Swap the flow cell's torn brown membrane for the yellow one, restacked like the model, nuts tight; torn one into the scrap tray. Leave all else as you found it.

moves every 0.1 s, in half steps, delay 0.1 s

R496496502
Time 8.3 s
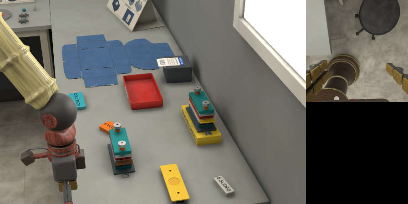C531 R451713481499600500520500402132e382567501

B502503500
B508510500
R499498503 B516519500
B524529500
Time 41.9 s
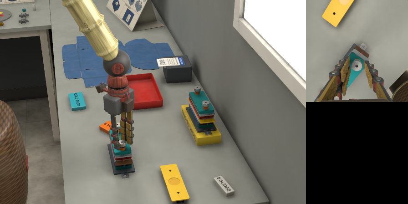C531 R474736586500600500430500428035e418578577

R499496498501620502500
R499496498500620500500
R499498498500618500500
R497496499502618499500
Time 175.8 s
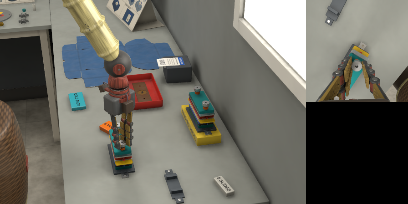C531 R474737586499600499423499436024e419579578

R499498498501620497500
R499498498501620497500
R499498498502620499500
R499498498502620499500
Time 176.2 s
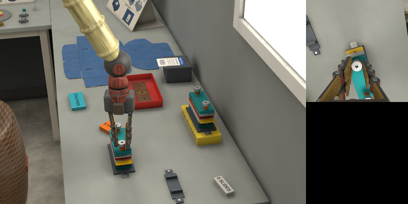C531 R474737586499600499401499514024e419579577

R499498498502620499510
R499498498502620499500
R499498498502612499500
R499498498500574500500
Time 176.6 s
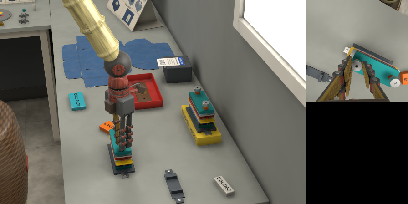C531 R475737586500600500443500582024e419579577

R499498498500532500500
hold
R496496497
hold
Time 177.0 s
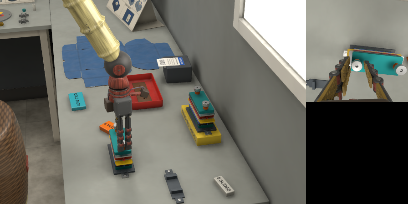C531 R475737586500600500464500593035e419579577

hold
hold
hold
R499498498500454500500
R499496498500408500500
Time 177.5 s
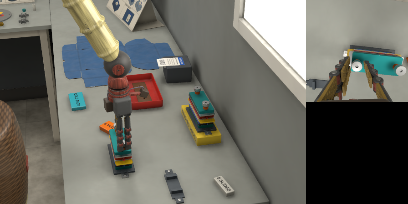C531 R475737586500600500464500593035e418579577

R499496498500382500500
R499496498499380498500
R497498499499380498500
R497498499500380500500
